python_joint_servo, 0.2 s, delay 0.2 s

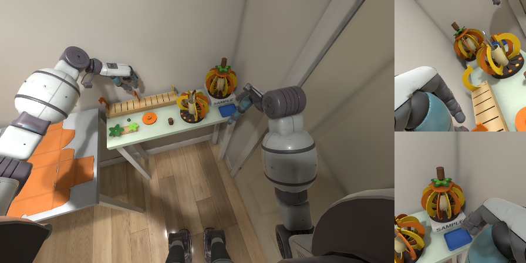R joints 10 13 1 133 15 -93 49, 537 -196 212, 12 46 -88, 88 -46 -12, 119, tips 21 -14 152, 30 130 154, 6 130 155. L joints 47 42 -31 80 86 -65 -60, 755 287 161, 17 -12 -98, -37 91 -18, 0, tips 22 -43 153, 24 -73 155, 8 -55 93. Torso joints 554. Base. Camera 115 -4 758, 51 -3 -86, -6 -100 0
right.servo_j([0.178, 0.224, 0.010, 2.327, 0.268, -1.619, 0.858])
right.gripper.move(0.119)
right.move_thumb(0.021, -0.014, 0.152)
right.move_index(0.030, 0.130, 0.154)
right.move_middle(0.006, 0.130, 0.155)
left.servo_j([0.813, 0.727, -0.538, 1.395, 1.499, -1.128, -1.053])
left.gripper.move(0.000)
left.move_thumb(0.022, -0.043, 0.153)
left.move_index(0.024, -0.073, 0.155)
left.move_middle(0.008, -0.055, 0.093)
torso.move(0.554)
base.move(0.000, 0.000, 0.000)

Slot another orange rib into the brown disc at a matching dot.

left.servo_j([0.808, 0.727, -0.539, 1.395, 1.492, -1.119, -1.061])
left.gripper.move(0.001)
left.move_middle(0.008, -0.055, 0.092)
